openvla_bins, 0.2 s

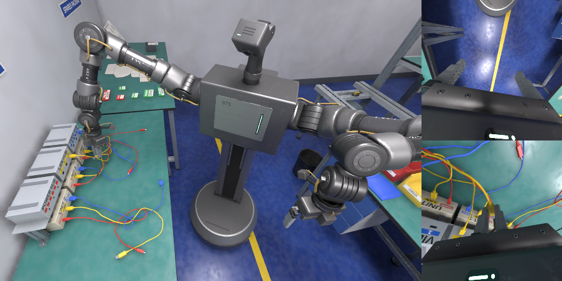R -555 68 933, -17 81 55, 84 41 -35, 14. L 290 246 583, -5 71 71, 99 -7 14, 110. Camera 883, 5 -70 -71

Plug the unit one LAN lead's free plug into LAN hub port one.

112 136 110 126 165 164 0 128 128 128 128 128 128 255
